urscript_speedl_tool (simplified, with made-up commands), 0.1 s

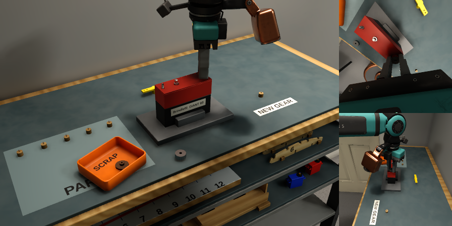R 66 392 742, 0 100 0, 1 0 100, 20. Camera 520, -1 56 83, 100 2 0

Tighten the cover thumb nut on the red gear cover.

speedl(in_tool([-0.001, 0.000, 0.000, -0.04, 0.06, -2.02]), a=5)
rq_move(175)
